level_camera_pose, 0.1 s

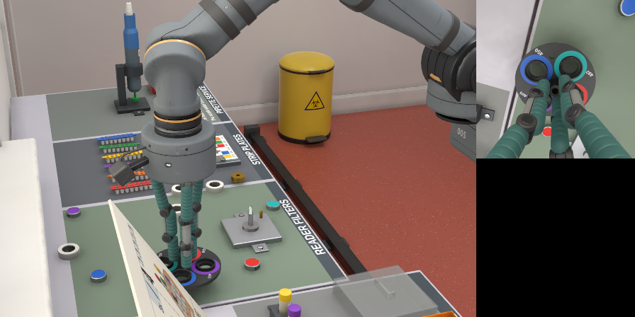R -81 583 893, 0 100 0, -98 0 22, 15. Camera 643, 0 43 90, 100 0 0
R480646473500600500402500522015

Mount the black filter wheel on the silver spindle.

R483642478500600499402500481012
